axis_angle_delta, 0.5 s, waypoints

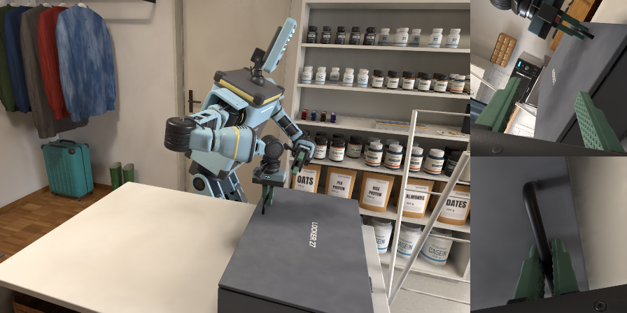R 320 -428 931, 1 -2 -100, -99 -13 -1, 10. L 360 -164 985, 11 -99 1, -23 -4 -97, 60. Base. Camera 610 -1385 1467, -38 86 -35, 91 42 4

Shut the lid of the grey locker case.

right position: 0.2 0.0 -0.5; rotation: 0.25 0.17 -0.95 0.4; gripper: 0.7
left position: 0.0 0.0 0.0; rotation: 0.06 0.97 0.23 0.1
base: 0.0 0.0 0.0
